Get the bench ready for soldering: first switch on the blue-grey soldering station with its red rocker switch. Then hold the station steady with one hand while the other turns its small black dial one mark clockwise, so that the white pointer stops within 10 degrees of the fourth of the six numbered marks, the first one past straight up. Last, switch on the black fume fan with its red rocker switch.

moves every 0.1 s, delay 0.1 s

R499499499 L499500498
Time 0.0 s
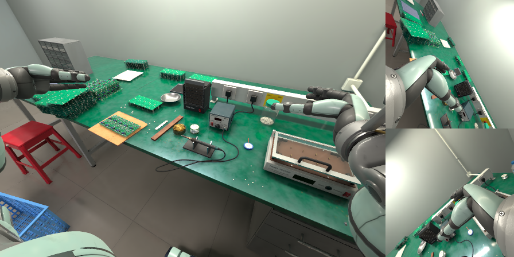C539 R556543324455523586588496547096t515488623i521606624m504606625r487607622e595601251 L429540350581525554559475423096t515512623i521394624m504394625r487393622e385597277

R499501499 L499501498
R499506499e501509497 L499506499e498504502
R499514498e501517498 L499514499e498512503
R499521499e501524497 L499521499e499519503
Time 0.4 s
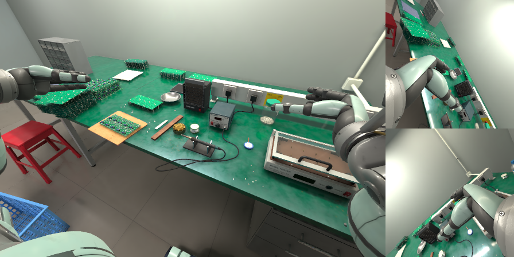C539 R556544324455523586588496547096t515488623i521606624m504606625r487607622e595601250 L429540350581525554559475423096t515512623i521394624m504394625r487393622e385597276

R499525499e501527493 L499525499e501523500
R499524499e501526493 L500524498e501522499
R499521498e501523496 L500521498e499519501
R500519499e501522498 L499519499e498517503
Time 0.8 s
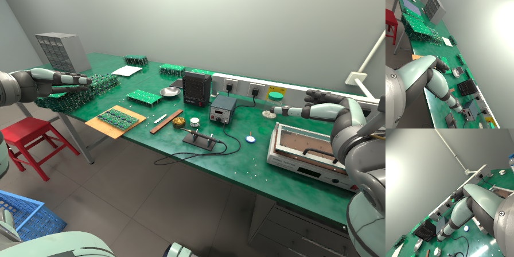C539 R556545325455523586588496547096t515488623i521606624m504606625r487607622e595602249 L429542350581525554559475423096t515512623i521394624m504394625r487393622e386598276

R499519499e501522499 L499520499e498518503
R499520499e501522498 L499520499e499519502
R499519499e501522498 L499519498e498518503
R499519499e501522498 L499519498e498518502
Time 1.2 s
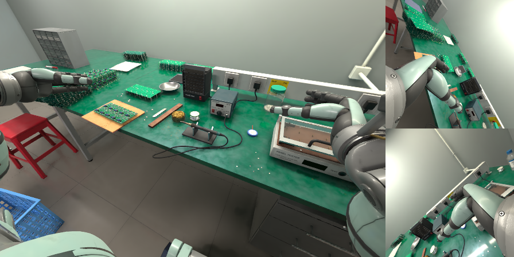C539 R557545325455523586588496547096t515488623i521606624m504606625r487607622e596602249 L429542350581525554559475423096t515512623i521394624m504394625r487393622e386598276

R499519499e500522499 L499519499e498518502
R499518499e500521499 L499518499e498517503
R500514499e501518502 L499514499e496513505
R500507499e501511503 L499508498e495507506
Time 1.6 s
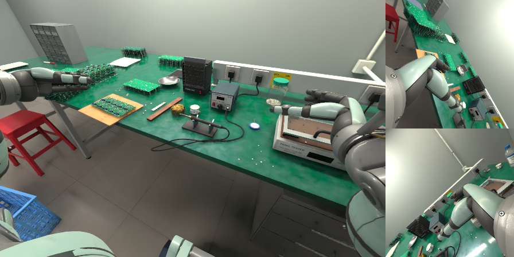C539 R557545325455523586588496547096t515488623i521606624m504606625r487607622e595601249 L429541350581525554559475423096t515512623i521394624m504394625r487393622e386598276

hold
hold
L500499499
L500500499
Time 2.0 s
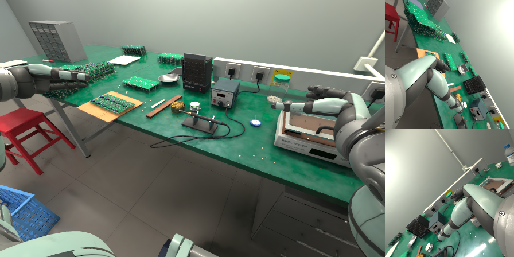C539 R557543325455523586588496547096t515488623i521606624m504606625r487607622e596601251 L429539350581525554559475423096t515512623i521394624m504394625r487393622e385597278

hold
Lm500502500
Li498500500m500519499r500511501
Li496500500m500544485r500542494
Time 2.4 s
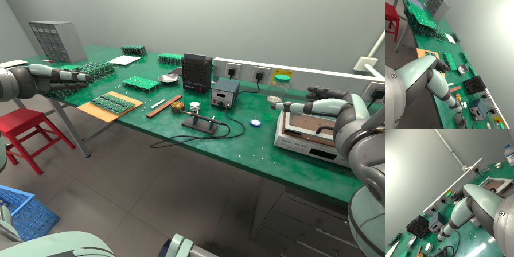C539 R557543325455523586588496547096t515488623i521606624m504606625r487607622e596601251 L429540350581525554559475423096t515512623i521394624m504394625r487393622e385597277

Li495500500m501555462r502563467
Lm502541456r503551448
Li498500500m502518469r503524456
Lm501504487r501504478
